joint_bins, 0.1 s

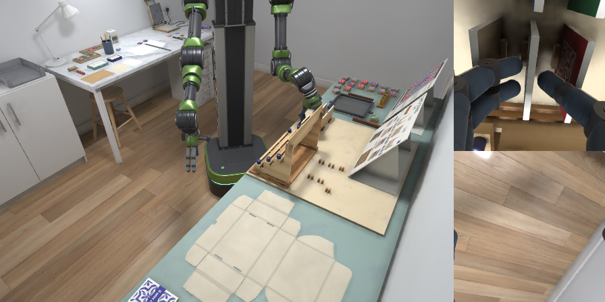R joints 10 54 21 2 -104 3, 692 -326 42, 19 -3 -98, 96 -22 19, 126, tips 0 -75 146, 12 74 147, -12 74 147. L joints -2 9 102 -28 -82 -136, 561 259 89, 0 0 -100, 71 71 0, 13, tips 0 16 145, 12 -15 146, -12 -15 146. Torso joints 603. Base. Camera 1759 -322 914, -78 11 -61, 16 99 -3

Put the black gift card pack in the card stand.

128 128 128 128 128 128 255 128 128 128 128 128 128 128 128 128 128 128 128 128 128 128 24 128 126 128 128 129 128 128 129 127 128 128 128 128
